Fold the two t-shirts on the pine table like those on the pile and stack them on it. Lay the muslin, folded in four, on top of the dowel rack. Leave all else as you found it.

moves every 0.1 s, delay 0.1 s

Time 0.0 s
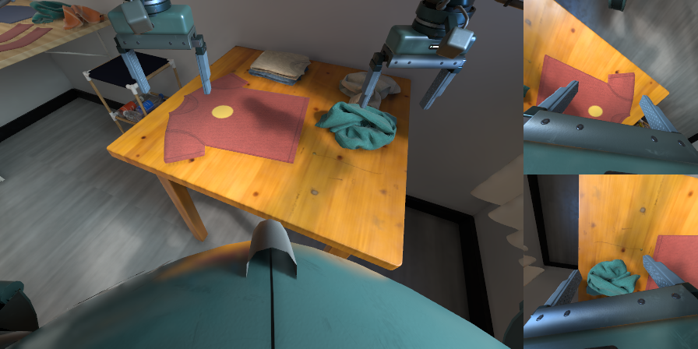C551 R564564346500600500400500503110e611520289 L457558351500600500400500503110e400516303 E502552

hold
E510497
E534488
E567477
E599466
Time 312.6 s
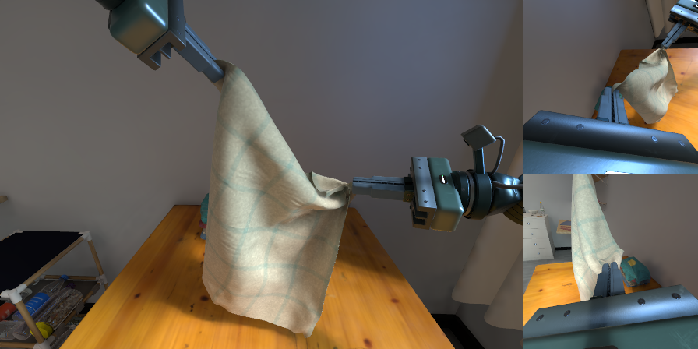C522 R537540338410512543538468587002e631549255 L482493339547556569519570431002e397489262 E500522

R496513500492499506500 L502490500500499504500e507498506
R499504500497500502500
hold
hold
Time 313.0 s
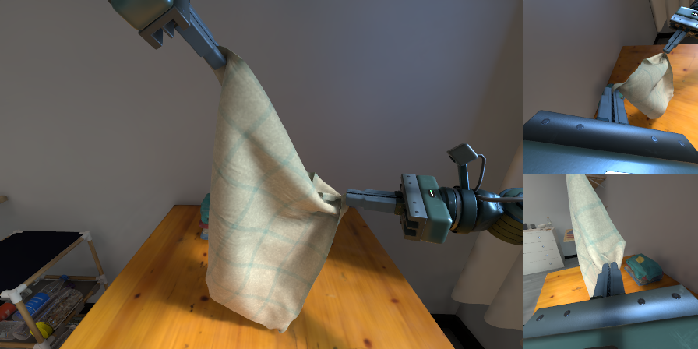C522 R535545338409509540538480590002e630552256 L483490339543558569516571431002e401488265 E500522

hold
hold
hold
hold
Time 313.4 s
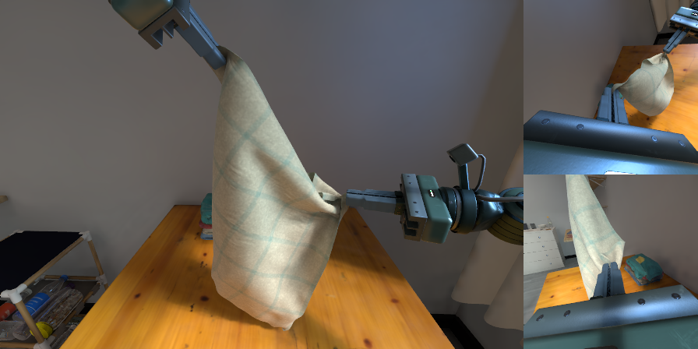C522 R535545338409509540538480590002e630552256 L483490339543558569516571431002e401488265 E500522

R497505500500500500532
R494510500
R493512501
R493512501
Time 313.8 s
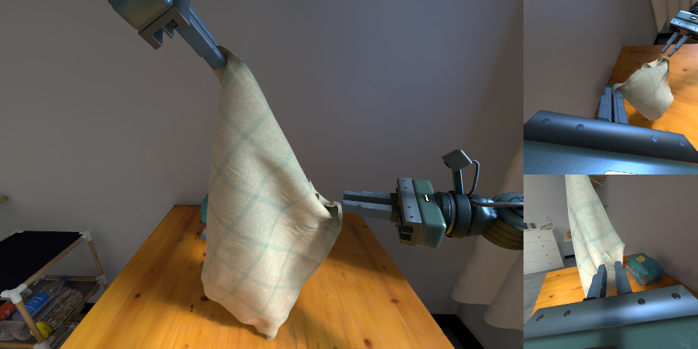C522 R534547338409509540538480590020e630552257 L483490339543558569516571431002e401488264 E500522

R493511501
R493511501
R496507501
hold
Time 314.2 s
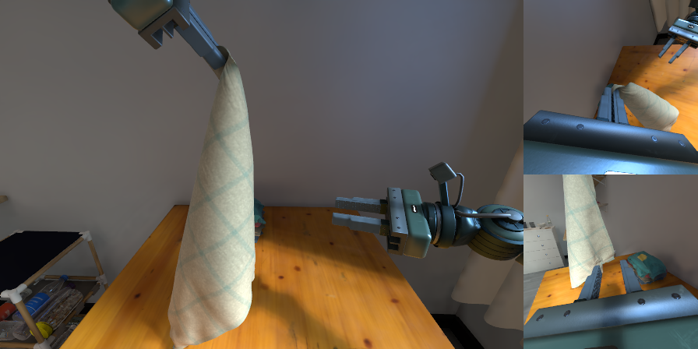C522 R531552338409509540538480590034e629554259 L483490339543558569516571431002e401488264 E500522

hold
hold
hold
hold
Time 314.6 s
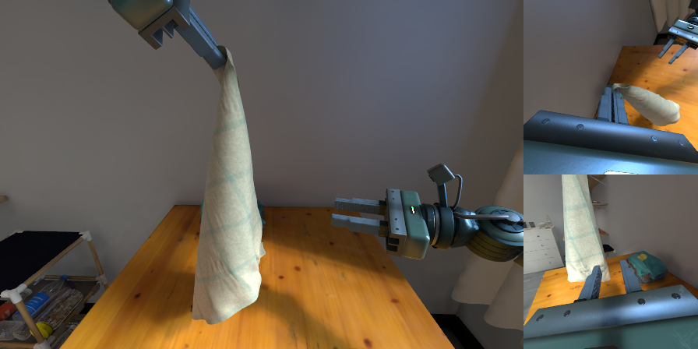C522 R531552338409509540538480590034e629555259 L483490339543558569516571431002e401488264 E500522

hold
hold
hold
hold
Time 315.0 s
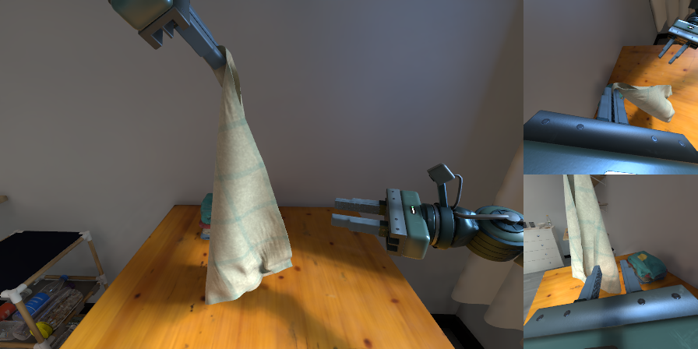C522 R531552338409509540538480590034e629555259 L483490339543558569516571431002e401488264 E500522

hold
hold
hold
hold
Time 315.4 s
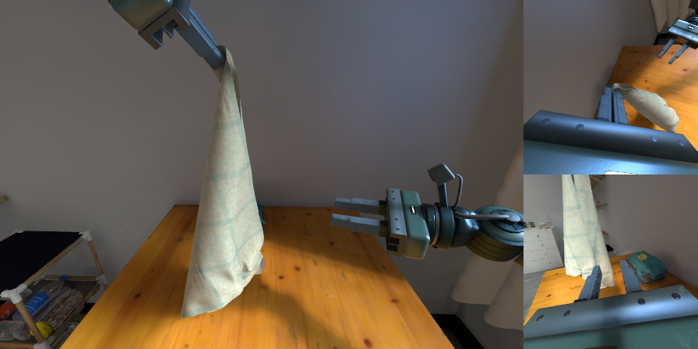C522 R531552338409509540538479590034e629555259 L483490339543558569516571431002e401488265 E500522

hold
hold
hold
hold
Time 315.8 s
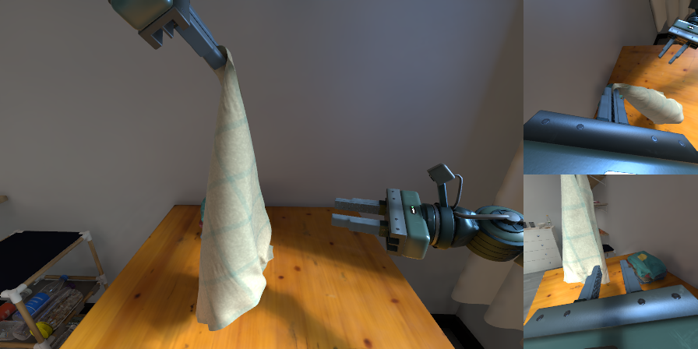C522 R531552338409509540538479590034e629555259 L483490339543558569516571431002e401488265 E500522

hold
hold
hold
hold
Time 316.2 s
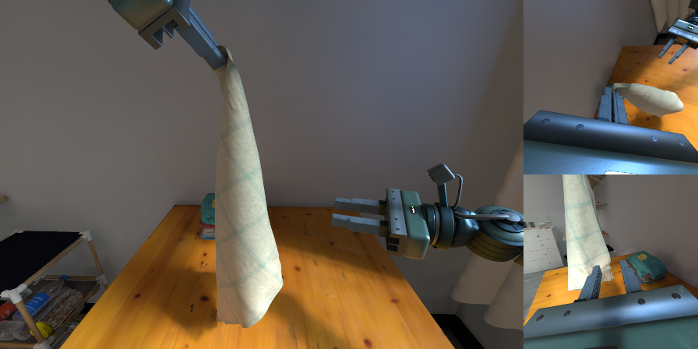C522 R531552338409509540538479590034e629555259 L483490339543558569516571431002e401488265 E500522

hold
hold
hold
hold
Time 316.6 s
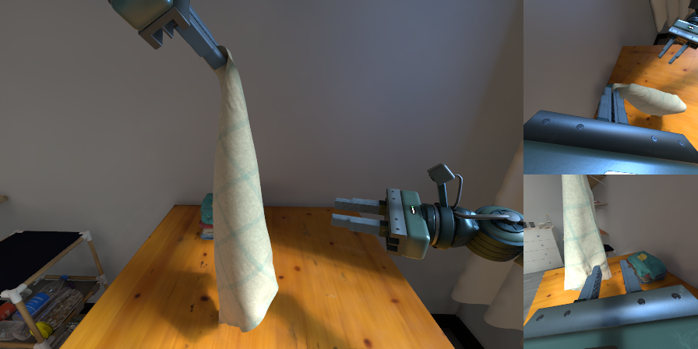C522 R531552338409509540538479590034e629555259 L483490339543558569516571431002e401488265 E500522

hold
hold
hold
hold
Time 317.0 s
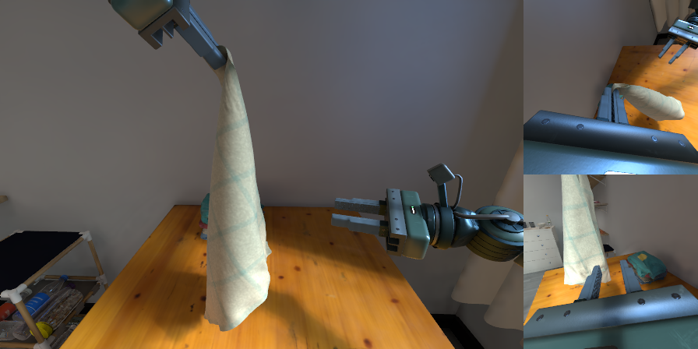C522 R531552338409509540538480590034e629555259 L483490339543558569516571431002e401488265 E500522

hold
hold
hold
hold
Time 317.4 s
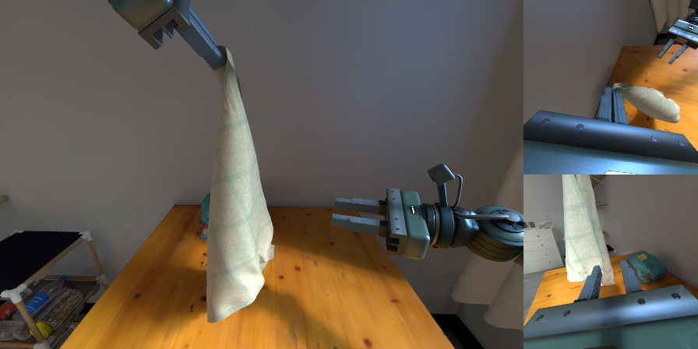C522 R531552338409509540538480590034e629555259 L483490339543558569516571431002e401488265 E500522

hold
hold
hold
hold
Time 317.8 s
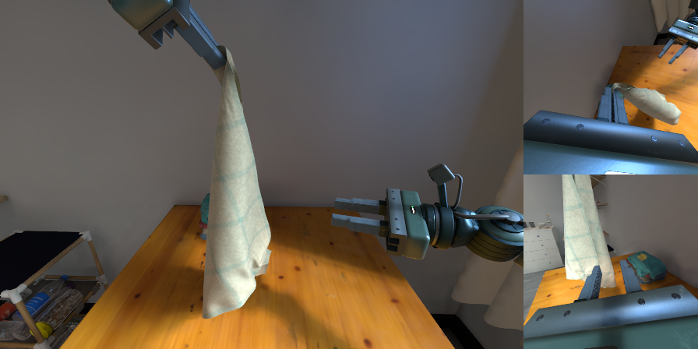C522 R531552338409509540538479590034e629555259 L483490339543558569516571431002e401488265 E500522

hold
hold
hold
hold
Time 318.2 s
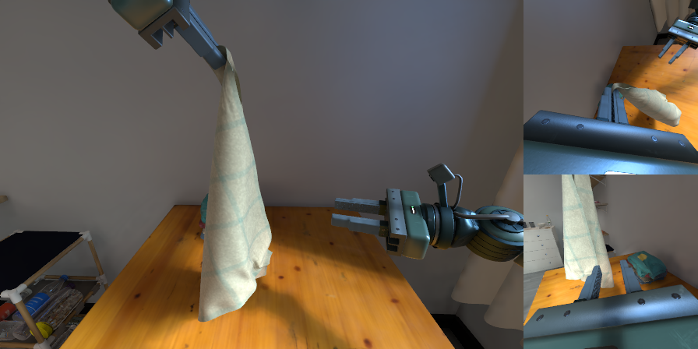C522 R531552338409509540538479590034e629555259 L483490339543558569516571431002e401488265 E500522

hold
hold
hold
hold
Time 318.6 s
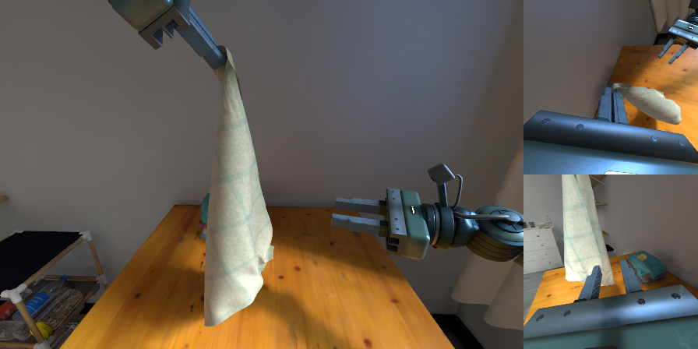C522 R531552338409509540538479590034e629555259 L483490339543558569516571431002e401488265 E500522

hold
hold
hold
hold
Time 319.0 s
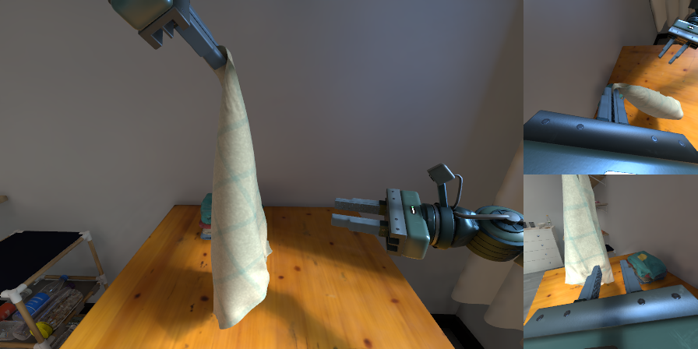C522 R531552338409509540538479590034e629555259 L483490339543558569516571431002e401488265 E500522

hold
hold
hold
hold
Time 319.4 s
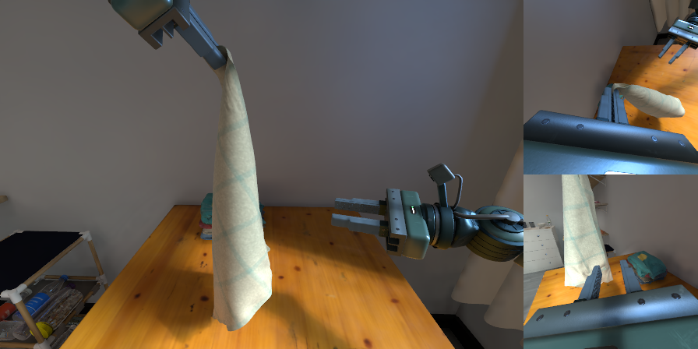C522 R531552338409509540538479590034e629555259 L483490339543558569516571431002e401488265 E500522

hold
hold
hold
hold
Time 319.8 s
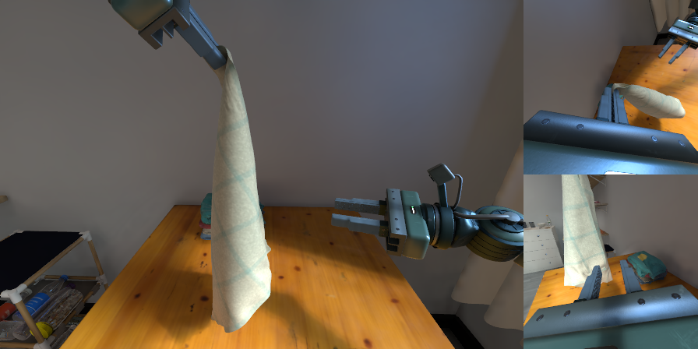C522 R531552338409509540538479590034e629555259 L483490339543558569516571431002e401488265 E500522

hold
hold
hold
hold
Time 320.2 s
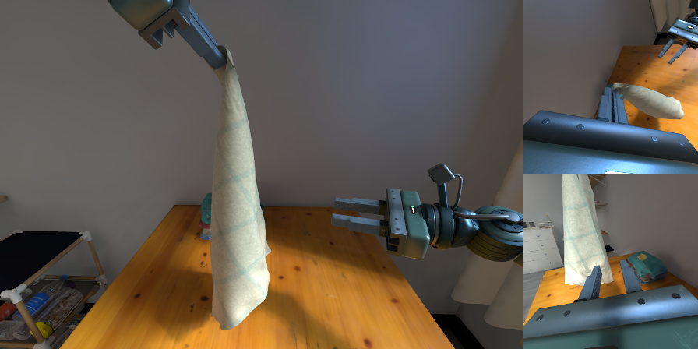C522 R531552338409509540538479590034e629555259 L483490339543558569516571431002e401488265 E500522

hold
hold
hold
hold
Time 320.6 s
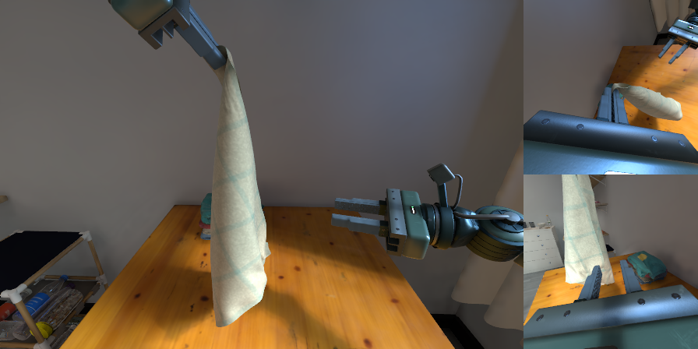C522 R531552338409509540538479590034e629555259 L483490339543558569516571431002e401488265 E500522

hold
hold
hold
hold
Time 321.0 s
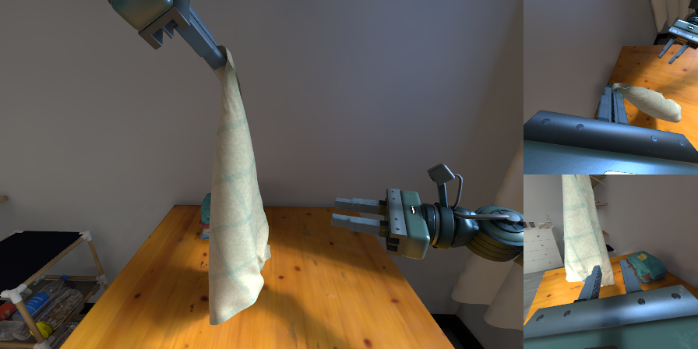C522 R531552338409509540538479590034e629555259 L483490339543558569516571431002e401488265 E500522

hold
hold
hold
hold
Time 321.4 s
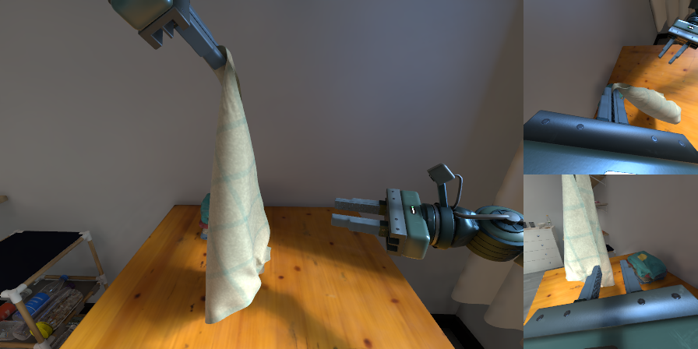C522 R531552338409509540538479590034e629555259 L483490339543558569516571431002e401488265 E500522

hold
hold
hold
hold
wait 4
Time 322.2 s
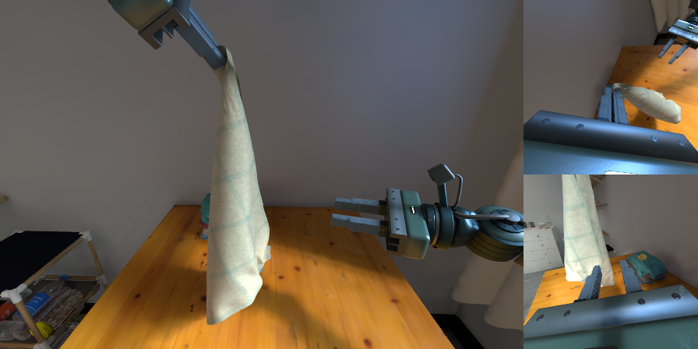C522 R531552338409509540538480590034e629555259 L483490339543558569516571431002e401488265 E500522

hold
hold
hold
hold
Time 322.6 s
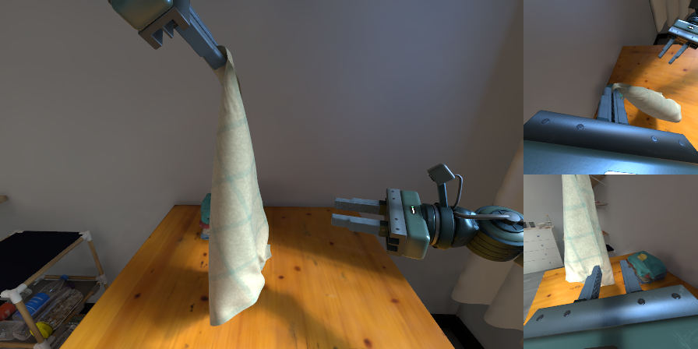C522 R531552338409509540538479590034e629555259 L483490339543558569516571431002e401488265 E500522

hold
hold
hold
hold
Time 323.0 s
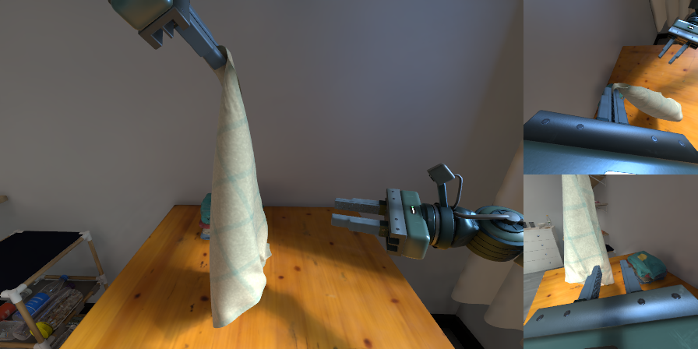C522 R531552338409509540538479590034e629555259 L483490339543558569516571431002e401488265 E500522

hold
hold
hold
hold
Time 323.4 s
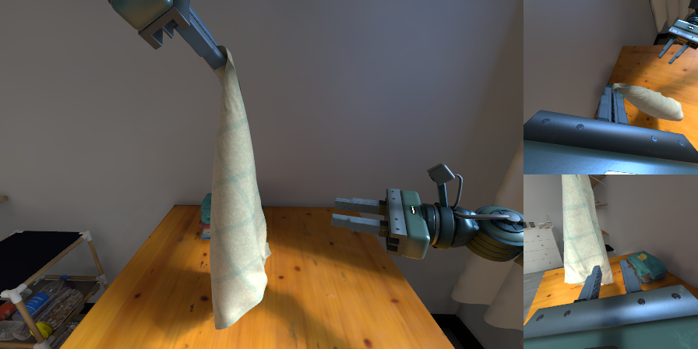C522 R531552338409509540538479590034e629555259 L483490339543558569516571431002e401488265 E500522

hold
R501503500500499501500 L500499501500506500500
R501506499499498502500 L500499502500511500500
R500507499498498502500 L500500503500513499500
R499507498498498501500 L501499503500514499500
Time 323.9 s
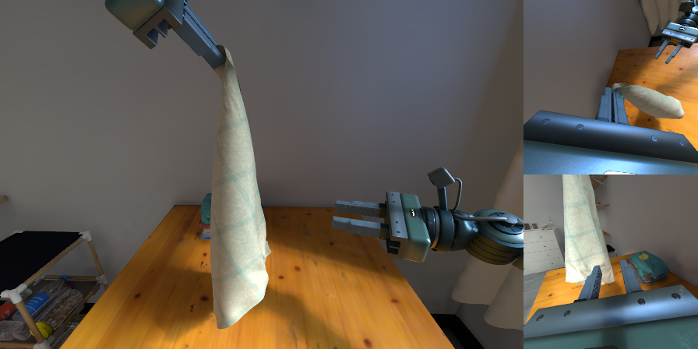C522 R531554338408508539537481591034e629556259 L483490340550558565509571430002e399490266 E500522

R500507498498498501500 L501498503500514500500
R500508499498497502500 L501499502500514500500
R500508499498497502500 L501500502500513500500
R500508498498498502500 L501499502500513500500
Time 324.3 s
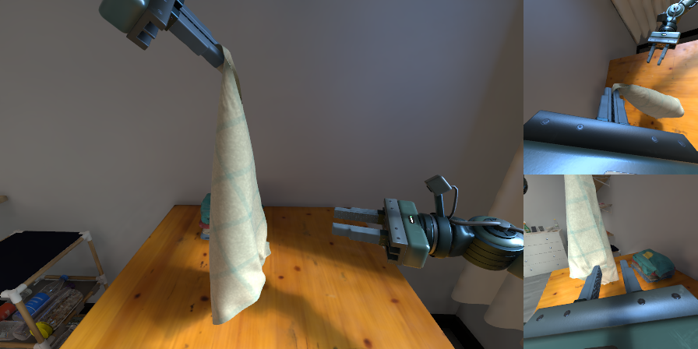C522 R531557337407507535534485593034e629557259 L483489341562557553495571430002e397495272 E500522

R500507498498498502500 L502499502500514500500
R500507498498498502500 L502499502500514500500
R500507499498498502500 L501499503500513500500
R500507499499498501500 L501499502500513500500
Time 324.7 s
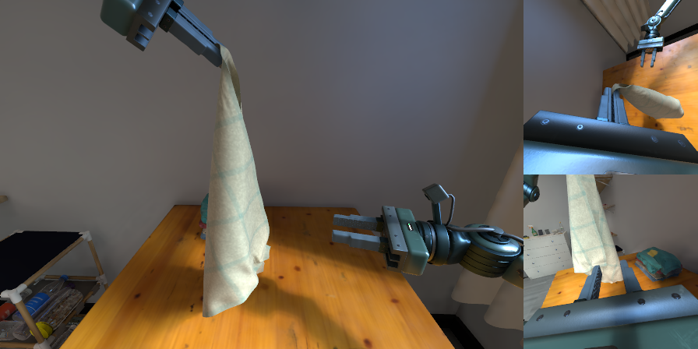C522 R531560336405505532531488594034e628560259 L484489342572557540481571432002e398499278 E500522

R500507498499498501500 L501499502500513500500
R500507498498498502500 L501499502500513500500
R500507498498498502500 L501499502500513500500
R499507498499498501500 L501499503500513500500
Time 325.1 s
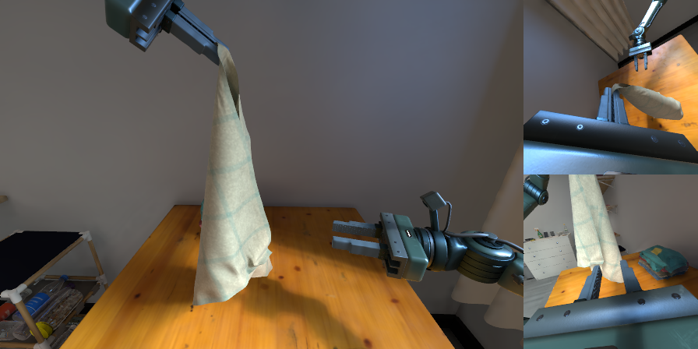C522 R531563336404503529529492595034e628561259 L484488343578557525468571437002e401502283 E500522

R499506498499497501500 L501499503500513500500e514501511
R500506498498497501500 L501499502500514499500
R500506498498498501500 L500500502500514500500
R500506499498498501500 L500499503500513500500
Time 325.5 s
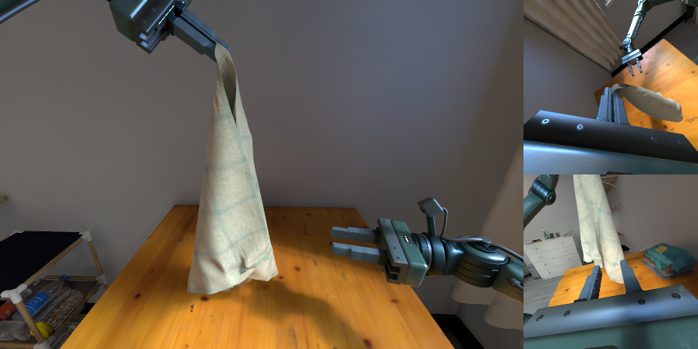C522 R531566335403503525525494597034e627563260 L485488344582557509456571445002e407503289 E500522

R500505499499498501500 L501499503500513500500
R499505498499498501500 L501499503500513500500
R499506497499497501500 L501499503500513500500
R500506498498497501500 L501499503499513500500
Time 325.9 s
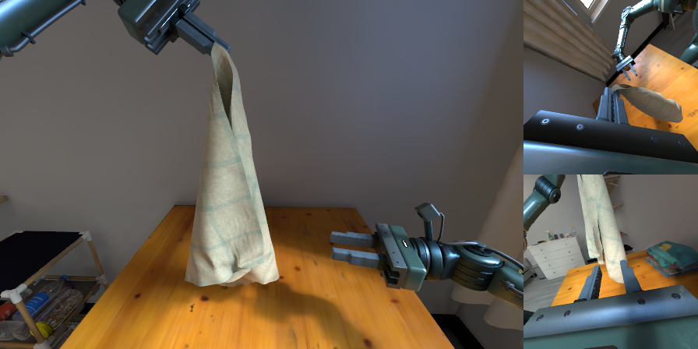C522 R530569334403501522522496597034e627565260 L485488345582557493446571455002e417504294 E500522

R500506498 L502499503499513500500
R500505498499498501500 L502500502500509500500e551492502
R500504498499498501500 L501501499500504501500
R499504499 L499500499500501500500
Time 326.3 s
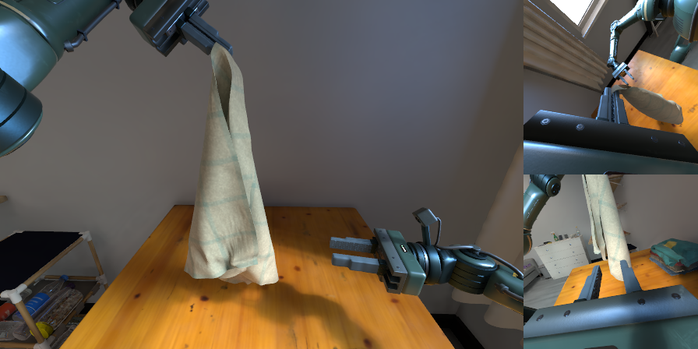C522 R530571333402500519519499598034e626566260 L485488346580557480440571463002e436501297 E500522

R499504499499499500500
R500503499 L500500501500500500500
R500501500499499500500
R500500500
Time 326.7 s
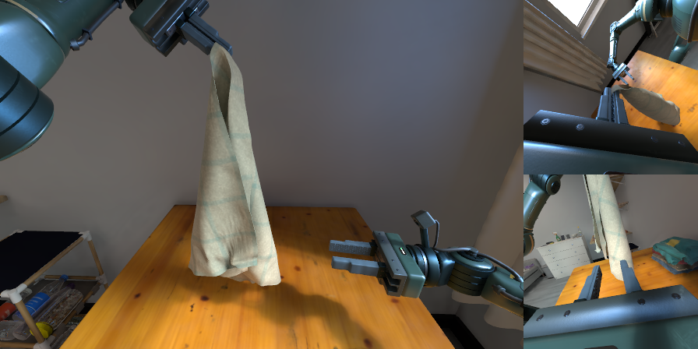C522 R530572333402500517517500598034e626567261 L485488346580557480440571464002e439501297 E500522

hold
hold
L500500499
hold
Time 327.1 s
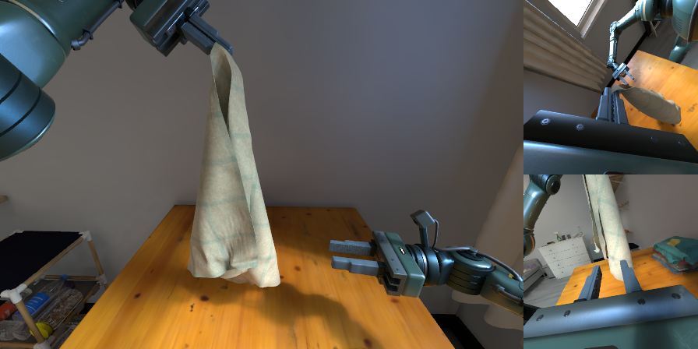C522 R530572333401501517517500599034e626567261 L485488346579557480440571464002e440501296 E500522

hold
hold
hold
L500500500
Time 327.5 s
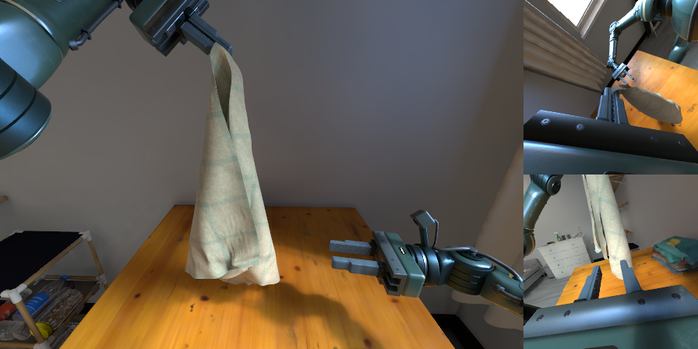C522 R530572333401501517517500599034e626567261 L485488346579557480440571464002e439501297 E500522

hold
hold
hold
hold
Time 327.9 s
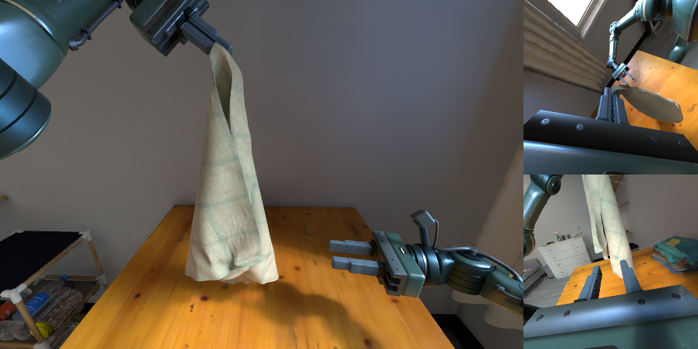C522 R530572333401501517517500599034e626567261 L485488346579557480440571464002e439501297 E500522

hold
hold
hold
hold
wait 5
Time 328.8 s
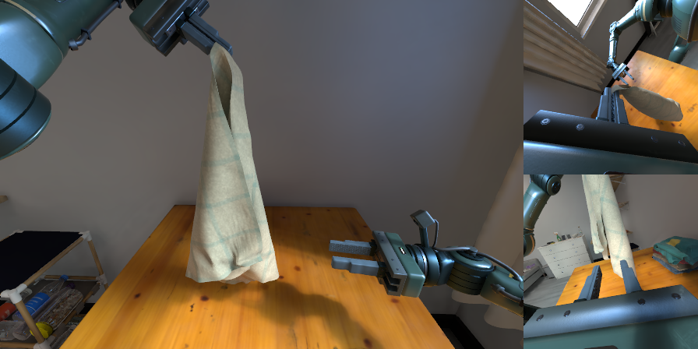C522 R530572333401501517517500599034e626567261 L485488346579557480440571464002e439501297 E500522

hold
hold
hold
hold
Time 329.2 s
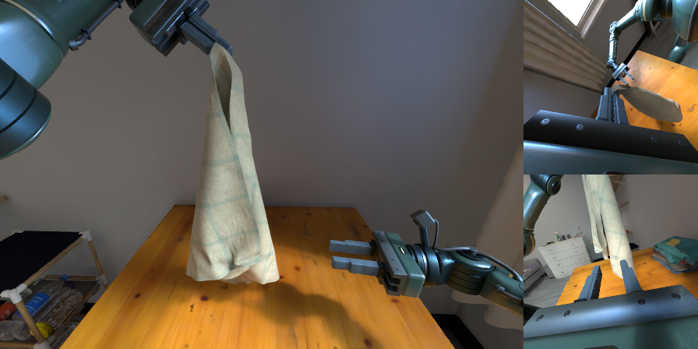C522 R530572333401501517517500599034e626567261 L485488346579557480440571464002e439501297 E500522

hold
hold
hold
hold
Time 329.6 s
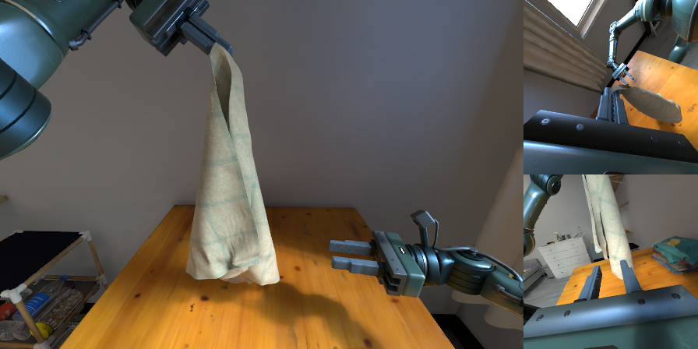C522 R530572333401501517517500599034e626567261 L485488346579557480440571464002e439501297 E500522

hold
hold
hold
hold
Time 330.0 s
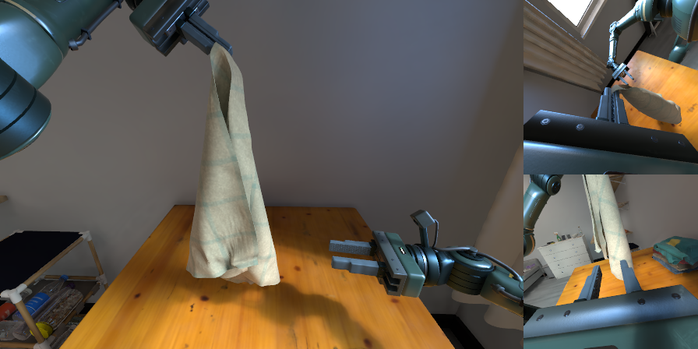C522 R530572333401501517517500599034e626567261 L485488346579557480440571464002e439501297 E500522

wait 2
R488499497500499500494
R476499494
R471499493500498500500
R472498493500498500500
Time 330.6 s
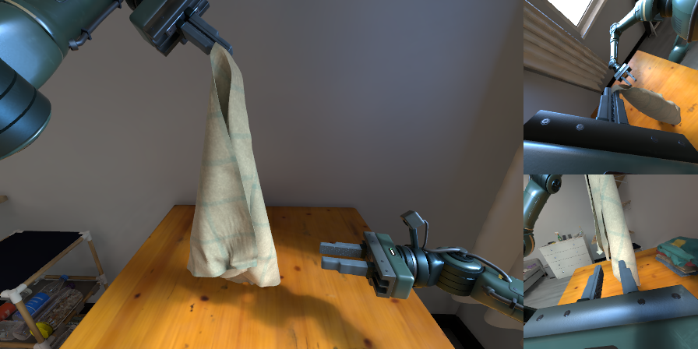C522 R524572331401501516516500599028e625568263 L485488346579557480440571464002e439501297 E500522

R472498493500498500500
R472499493500498500500
R475499495
R478499497500499500497
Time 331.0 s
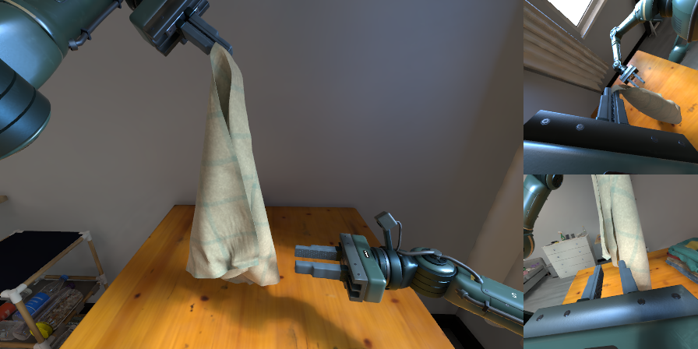C522 R512571328401500513513500599028e621571269 L485488346579557480440571464002e439501297 E500522

R482499499
R485500501
R486500502
R486500503
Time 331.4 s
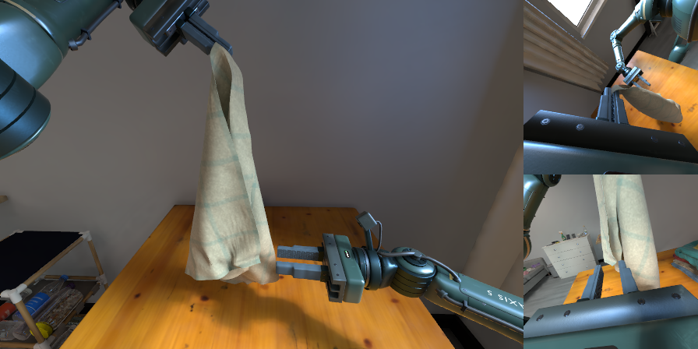C522 R504571328401500512512500599028e617572274 L485488346579557480440571464002e439501297 E500522

R485500502
R486500502
R486500501
R486500502
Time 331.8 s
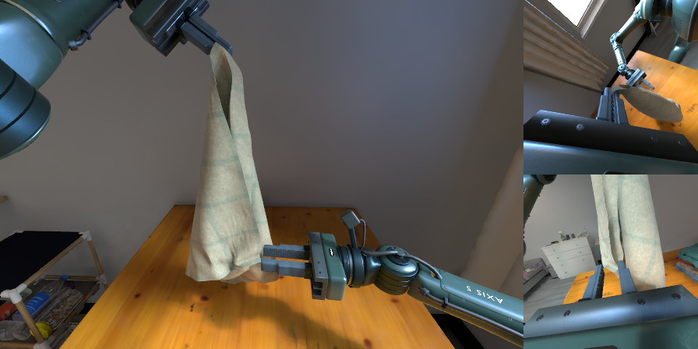C522 R497571329401500512512500599025e613573280 L485488346579557480440571464002e439501297 E500522

R486500502
R486500502e493498510
R492500501e495498507
Re499499502 Le499499499
